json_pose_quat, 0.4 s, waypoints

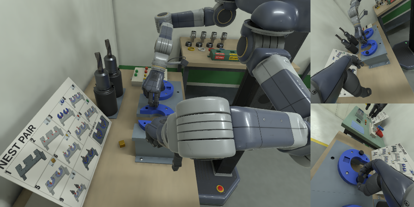R 387 147 172, -1 0 -100, 31 95 0, 18, tips 14 29 124, 24 62 125, 5 62 125, -10 43 56, -22 41 51. L 345 478 291, 0 0 -100, -34 94 0, 73, tips 14 -3 124, 24 -90 125, 6 -91 125, -10 -40 66, -21 -39 60. Base. Camera 379 738 656, 1 -77 -64, -100 -5 3
{"right": {"position": [0.387, 0.147, 0.172], "rotation": [0.003, -0.157, -0.988, -0.001], "gripper": 0.018, "thumb": [0.014, 0.029, 0.124], "index": [0.024, 0.062, 0.125], "middle": [0.005, 0.062, 0.125], "ring": [-0.010, 0.043, 0.056], "little": [-0.022, 0.041, 0.051]}, "left": {"position": [0.345, 0.478, 0.291], "rotation": [0.001, 0.173, -0.985, 0.001], "gripper": 0.073, "thumb": [0.014, -0.003, 0.124], "index": [0.024, -0.090, 0.125], "middle": [0.006, -0.091, 0.125], "ring": [-0.010, -0.040, 0.066], "little": [-0.021, -0.039, 0.060]}, "base": [0.000, 0.000, 0.000]}

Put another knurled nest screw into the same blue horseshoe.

{"right": {"position": [0.388, 0.147, 0.170], "rotation": [-0.001, -0.174, -0.985, 0.002], "gripper": 0.003, "thumb": [0.019, 0.049, 0.118], "index": [0.022, 0.052, 0.122], "middle": [0.006, 0.053, 0.122], "ring": [-0.010, 0.042, 0.057], "little": [-0.021, 0.040, 0.052]}, "left": {"position": [0.346, 0.478, 0.291], "rotation": [0.002, 0.167, -0.986, 0.000], "index": [0.024, -0.091, 0.126], "ring": [-0.010, -0.041, 0.066]}, "base": [0.000, 0.000, 0.001]}
